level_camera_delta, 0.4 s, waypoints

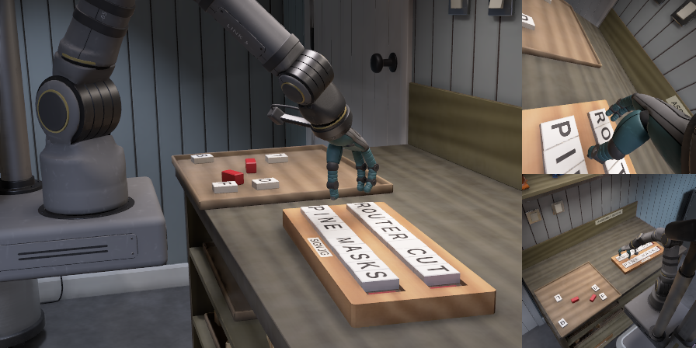R 134 295 1145, 0 100 0, 75 0 66, 55, tips 12 5 105, 18 73 106, 3 73 105. Base. Camera 369, -1 23 97, 100 3 0

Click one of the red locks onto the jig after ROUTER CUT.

R463500666501461500501t500499500i500500500m500501500 B500500500
